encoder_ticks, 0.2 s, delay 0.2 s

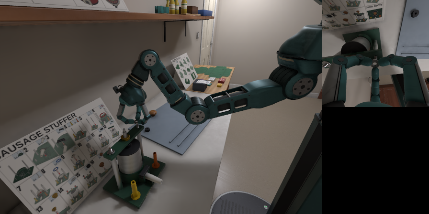R joints -26 66 82 17 -110 166, 568 271 1076, 0 0 -100, -63 -78 0, 18, tips 0 -17 136, 14 8 136, -15 9 136. Torso joints 578. Base. Camera 238 673 1414, 42 -77 -47, -89 -46 -5
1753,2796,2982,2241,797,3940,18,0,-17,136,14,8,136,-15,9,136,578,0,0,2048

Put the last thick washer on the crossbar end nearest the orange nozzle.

1757,2792,2986,2247,799,3939,3,0,-15,135,12,6,134,-12,5,134,578,0,0,2048
